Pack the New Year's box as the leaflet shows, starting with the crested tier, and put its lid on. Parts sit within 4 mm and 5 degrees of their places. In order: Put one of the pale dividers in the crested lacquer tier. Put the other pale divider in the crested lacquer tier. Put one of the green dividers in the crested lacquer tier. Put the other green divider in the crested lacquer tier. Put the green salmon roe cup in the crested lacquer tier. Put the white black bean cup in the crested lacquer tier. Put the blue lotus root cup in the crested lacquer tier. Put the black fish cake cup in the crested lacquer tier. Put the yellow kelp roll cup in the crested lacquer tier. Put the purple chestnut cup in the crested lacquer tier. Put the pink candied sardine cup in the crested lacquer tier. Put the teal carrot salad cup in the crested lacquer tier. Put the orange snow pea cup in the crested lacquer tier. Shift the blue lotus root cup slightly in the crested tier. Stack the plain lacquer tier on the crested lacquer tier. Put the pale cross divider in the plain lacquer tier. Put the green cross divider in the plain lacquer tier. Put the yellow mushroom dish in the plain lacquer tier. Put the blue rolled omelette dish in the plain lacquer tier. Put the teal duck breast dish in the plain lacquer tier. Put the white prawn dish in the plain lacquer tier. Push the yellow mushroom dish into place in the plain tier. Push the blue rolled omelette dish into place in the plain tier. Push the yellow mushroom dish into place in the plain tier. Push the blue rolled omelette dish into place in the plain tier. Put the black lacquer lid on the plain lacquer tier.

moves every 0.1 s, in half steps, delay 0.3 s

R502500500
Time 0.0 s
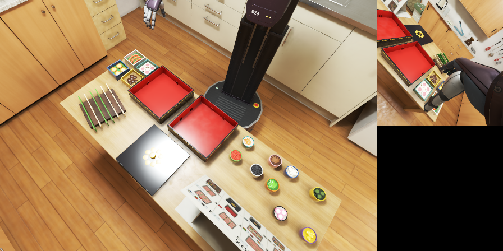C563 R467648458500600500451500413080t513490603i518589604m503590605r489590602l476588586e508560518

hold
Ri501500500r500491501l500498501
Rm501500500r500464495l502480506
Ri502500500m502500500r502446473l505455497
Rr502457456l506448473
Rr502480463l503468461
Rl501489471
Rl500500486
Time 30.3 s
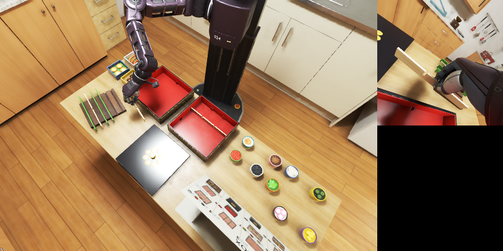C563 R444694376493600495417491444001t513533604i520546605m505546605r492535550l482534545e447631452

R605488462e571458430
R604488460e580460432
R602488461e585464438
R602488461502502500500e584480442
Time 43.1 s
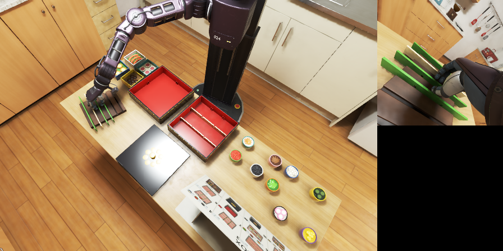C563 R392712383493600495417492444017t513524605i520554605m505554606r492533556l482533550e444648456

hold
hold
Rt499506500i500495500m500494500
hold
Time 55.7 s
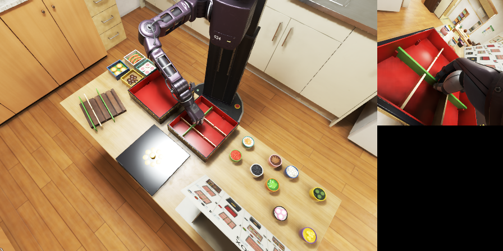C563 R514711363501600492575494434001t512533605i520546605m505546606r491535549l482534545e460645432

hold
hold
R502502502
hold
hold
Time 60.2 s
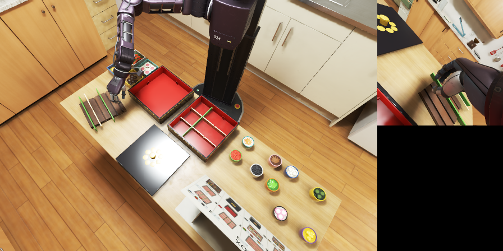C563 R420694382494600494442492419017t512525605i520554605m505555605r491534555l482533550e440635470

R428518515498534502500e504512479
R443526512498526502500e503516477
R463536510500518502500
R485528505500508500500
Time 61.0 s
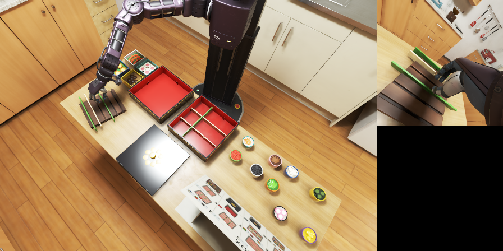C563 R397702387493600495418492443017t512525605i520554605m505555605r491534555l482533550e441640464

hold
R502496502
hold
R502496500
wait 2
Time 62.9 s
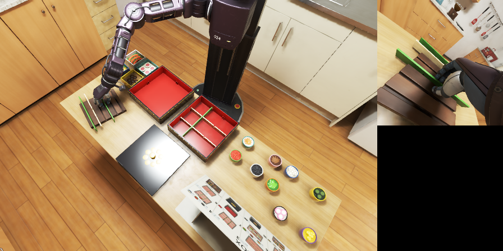C563 R398712387493600495417491444017t512525605i520554605m505555605r491534555l482533550e441645462

hold
Rt500505500i500495500m500496500
Rt500505500i500494500m500496500
Rt500505500i500495500m500496501
Rt500506500i500499500m500496501
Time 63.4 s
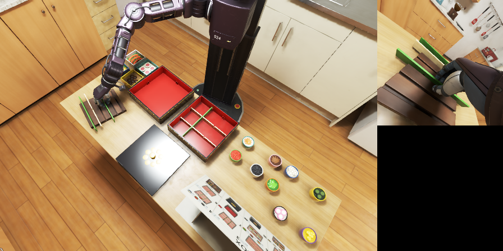C563 R398712387493600496417491444009t512528605i520549605m505551605r491534555l482533550e441645462

Rt500506500m500495500
Rt500503499i499496499m500498499
Rt501506497i499493498m500497497r500500499l500500499
Rr500500498l500500498
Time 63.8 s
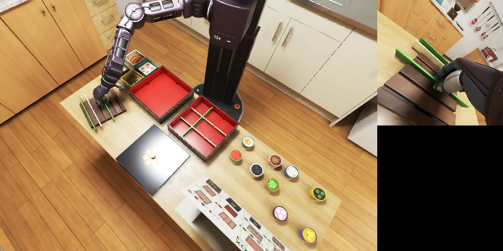C563 R398712387493600495417491444002t512533605i520548606m505548606r491534555l482533550e441645462

R504488501
R504468501m500497499r500500498l501500498
R514444499500496500500e497468515
R533428493500490500500i499496499m500498500r500500498l501500498e496460521
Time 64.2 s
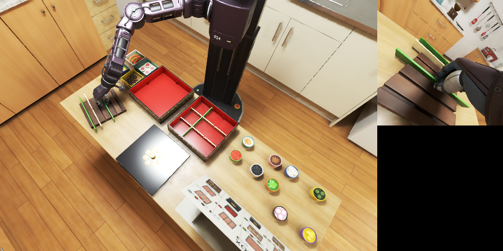C563 R398712387493600496417491444001t513533604i521546606m505547605r491534553l482533548e441645463

R558434486500480500500e496464521
R585452476500470500500e499468515
R602472471500464500500r500501498l500501499
R610482467500464500500
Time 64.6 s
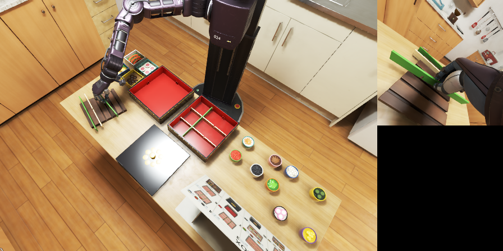C563 R404700386493600495422491438001t512533604i521545606m506547605r491534551l483533546e440638466

R612488469500464500500
R614490466500462500500
R612490467500462500500e508488478
R610490467500462500500e510488471
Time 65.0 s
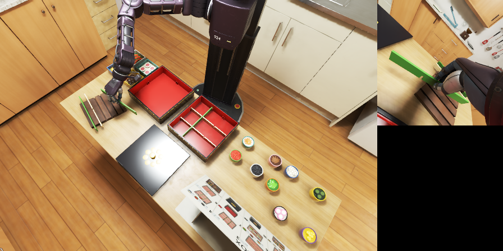C563 R426696380494600493440491421001t512533604i521545606m506547606r492535550l482534545e441635467

R610490469500462498500e512488469
R612490469500462498500e515488464
R612488469500462500500
R612490469500462500500
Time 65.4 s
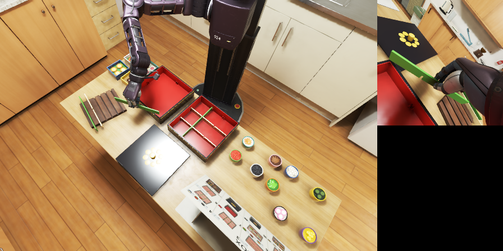C563 R449694373496600492464491407001t512533604i521545606m506547606r492535550l482534545e443632461

R612490467500462500500
R610490467500464498500e528490449
R610490467500462498500e534486446
R610490469500462500500e538488445
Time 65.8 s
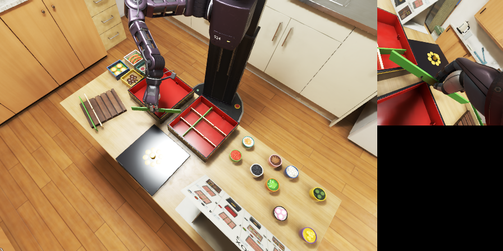C563 R472692367498600491490491401001t512533604i521545606m506547606r492535550l482534545e447631452

R612488469500462500500e542492444
R610488469500464500500e546494444
R610490469500464500500e548498445
R608494468500464500500e552504444
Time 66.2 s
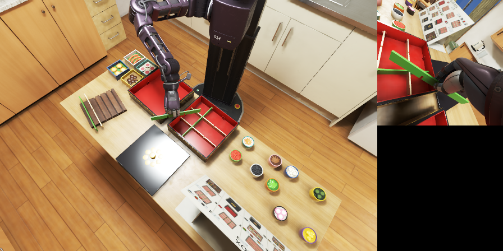C563 R495690360501600491517491402001t512533604i521545606m506547606r492535550l482534545e455628440

R600500469500466498500e551512449
R592510473498468498500e550520453
R576520480498474500500
R551530488500484500500
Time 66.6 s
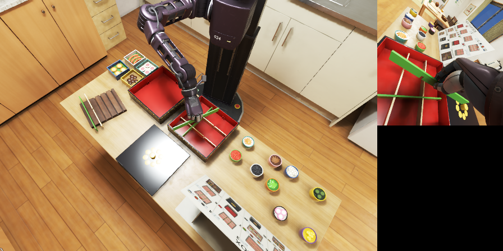C563 R517689353503600492542492410001t512533604i521545606m506547606r492535550l482534545e466628429

R525526495500492500500
hold
R502502502
hold
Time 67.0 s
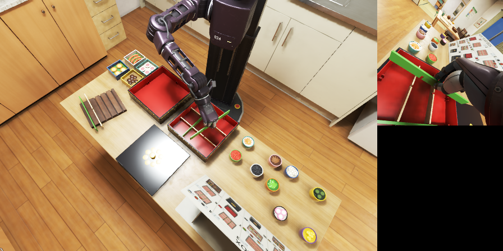C563 R528694350504600493553492416001t512533604i521545606m506547606r492535550l482534545e473634423

hold
Rt502506498
R500500500
R500504500500506500500
R500510500498510498500
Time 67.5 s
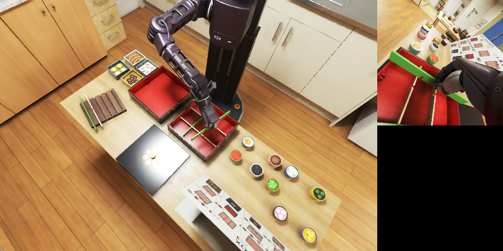C563 R528694350504600492554491416000t512533604i521545606m506547606r492535550l482534545e473634423

R500512500498514498500
R500514500498512500500
R500520500500502500500e504504497
R500526502500488500500e500514498
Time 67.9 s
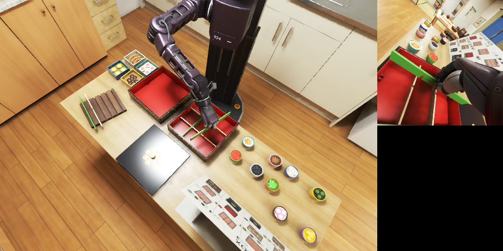C563 R528696350504600491550490414000t513533604i521545606m506547606r492535550l482534545e473634423

R500528502500476500500e498522498
R502524500498470500500
R502520500498474500500
R502514502500482500500
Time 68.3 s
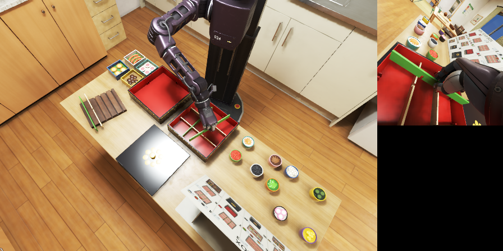C563 R527701350505600491551490415000t513533604i521545606m506547606r492535550l482534545e473637422

R502506502500490500500
hold
hold
hold
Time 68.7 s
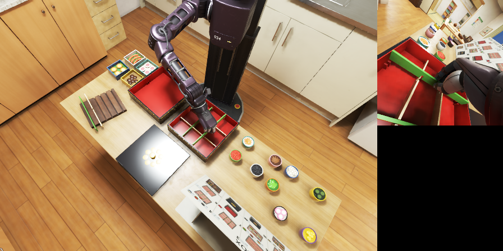C563 R528704350506599492564490424000t513533604i521545606m506547606r492535550l482534545e472643422

hold
R500502502500498500500
R502508502
R502514502500498500500
R502518502
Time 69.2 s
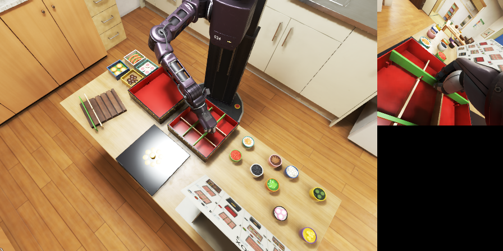C563 R527705350506599492565489425000t513533604i521545606m506547606r492535550l482534545e472644422

R502512502
hold
hold
R502506502
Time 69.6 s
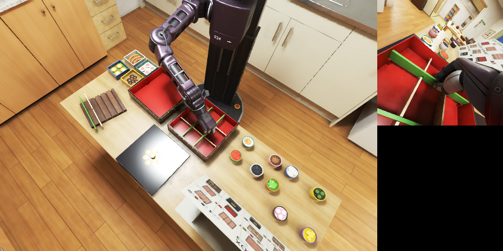C563 R527708350507599492566489426000t513533604i521545606m506547606r492535550l482534545e472646422

R502512502
R502510500
hold
R502500502
hold
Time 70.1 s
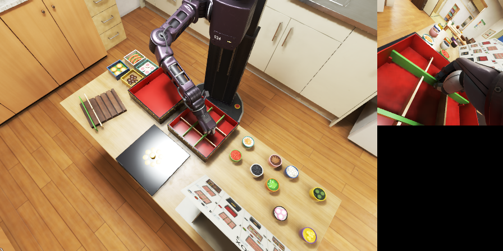C563 R528710350507599492566489426000t513533604i521545606m506547606r492535550l482534545e473647422

hold
hold
R502506502
R502512502
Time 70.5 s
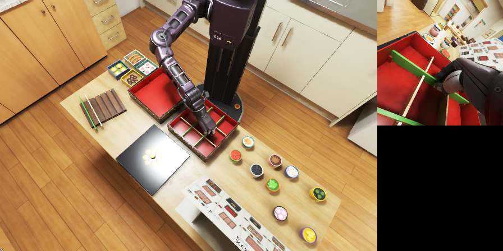C563 R527710350507599492566489426000t513533604i521545606m506547606r492535550l482534545e473647422

R502510502
R502504502498500500500
hold
Rt501505499i498496498
hold
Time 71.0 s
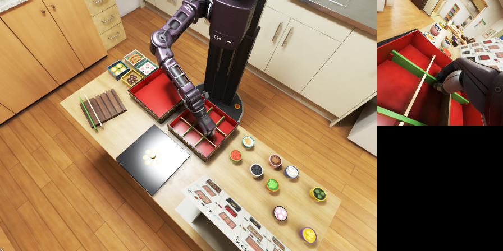C563 R528712350507599492566489426000t513533604i521545606m506547606r492535550l482534545e473648422

hold
hold
hold
hold
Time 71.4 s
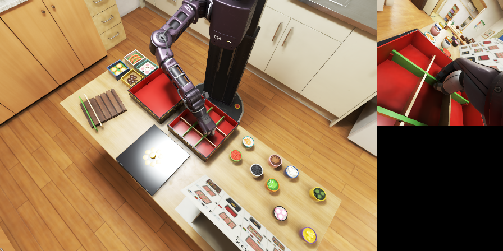C563 R528712350507599491566489426001t512533605i520546605m506547605r492535550l482534545e473648422

Rt501503499i500498499m500499499
Rt500500499i500499500m500499500
Rt500498500i500502500m500502500
Rt500496500i500504500m500504500
Rt500492500i500509499m500508499r500500501l500500501
Ri500507500m500506500r500499503
Rm500503500r500499504
Rr500499504l500500501
R502492502r500500502l500500501
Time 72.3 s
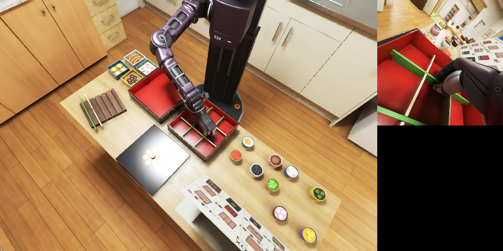C563 R528712350507599491566489426012t512527604i520551605m506553605r492535550l482534546e473648422

R502478502r500500502l500500501
R502460500l500500501e496472501
R502442502l500500501e495464503
R502434502l500500501e495458505
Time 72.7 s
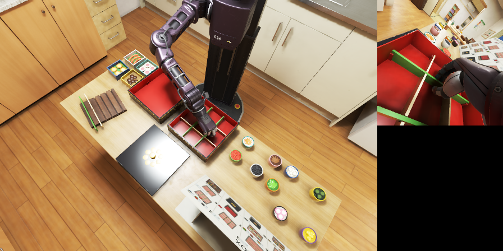C563 R528711350507599491566489426017t512524604i520554605m506554605r492534554l482534547e472647422

R502432502l500500501e497458505
R504440501500498500500l501499502
R504452501
R502472502
